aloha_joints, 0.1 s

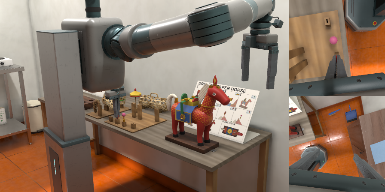R joints 34 101 -23 115 -77 96 -143, 383 -577 1173, 0 0 -100, -29 -96 0, 128. L joints 75 74 -121 118 -120 53 -27, 383 444 787, 0 0 -100, -99 -13 0, 4. Torso joints 796. Base. Camera -555 -1248 1427, 54 80 -26, 82 -57 -4
[1.315, 1.291, -2.115, 2.062, -2.090, 0.932, -0.473, 0.03, 0.592, 1.764, -0.395, 2.004, -1.339, 1.683, -2.489, 1.00, 0.796, 0.000, 0.000, 0.000]

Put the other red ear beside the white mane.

[1.393, 1.332, -2.094, 2.140, -2.037, 1.022, -0.486, 0.00, 0.594, 1.768, -0.407, 2.007, -1.340, 1.673, -2.491, 1.00, 0.799, 0.000, 0.000, 0.000]
